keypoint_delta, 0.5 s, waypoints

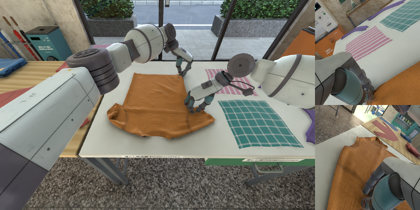R 185 453 379, 0 100 1, -100 0 0, 7, tips 22 44 153, 30 73 154, 6 71 154. L 161 446 678, 1 100 0, -100 1 1, 0, tips 21 -49 154, 30 -64 155, 6 -61 153. Base. Head 0 48. Camera 1275, 0 74 67, 100 0 0

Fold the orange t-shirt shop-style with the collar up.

R512471489517501501484501501t500492500i500507500m500509500 L500500500t505465484i498524489m501509495 B500500500
